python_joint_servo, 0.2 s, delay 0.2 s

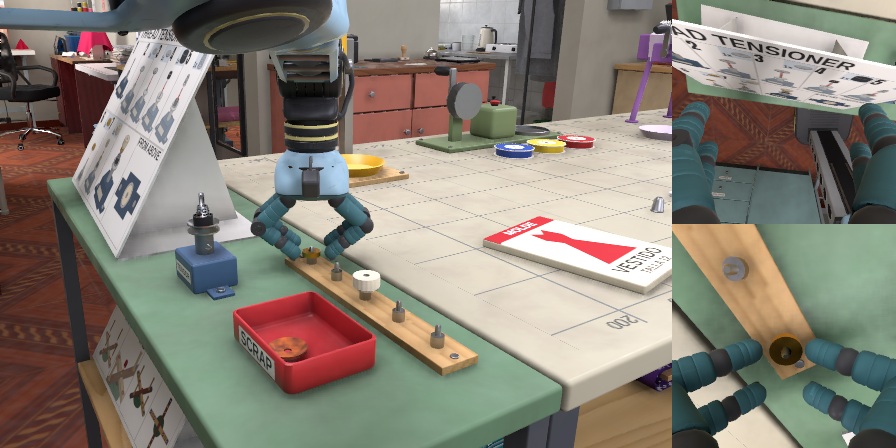R joints 91 4 -110 57 102 -74 -92, 555 -20 5, 0 0 -100, -80 61 0, 27, tips 18 -21 109, 19 21 109, -19 22 109, -19 -21 109. L joints 144 42 -130 75 -55 101 -67, 498 313 329, 0 0 -100, 0 -100 0, 112, tips 19 66 131, 19 -66 131, -19 -66 131, -19 66 131. Torso joints 643. Camera 151 -556 272, 60 73 -32, 77 -63 0
right.servo_j([1.588, 0.076, -1.926, 0.996, 1.779, -1.285, -1.603])
right.gripper.move(0.027)
right.move_thumb(0.018, -0.021, 0.109)
right.move_index(0.019, 0.021, 0.109)
right.move_middle(-0.019, 0.022, 0.109)
right.move_ring(-0.019, -0.021, 0.109)
left.servo_j([2.510, 0.733, -2.265, 1.306, -0.952, 1.764, -1.178])
left.gripper.move(0.112)
left.move_thumb(0.019, 0.066, 0.131)
left.move_index(0.019, -0.066, 0.131)
left.move_middle(-0.019, -0.066, 0.131)
left.move_ring(-0.019, 0.066, 0.131)
torso.move(0.643)

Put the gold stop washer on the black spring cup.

right.gripper.move(0.012)
right.move_thumb(0.018, -0.014, 0.109)
right.move_index(0.019, 0.015, 0.109)
right.move_middle(-0.019, 0.013, 0.109)
right.move_ring(-0.019, -0.013, 0.109)
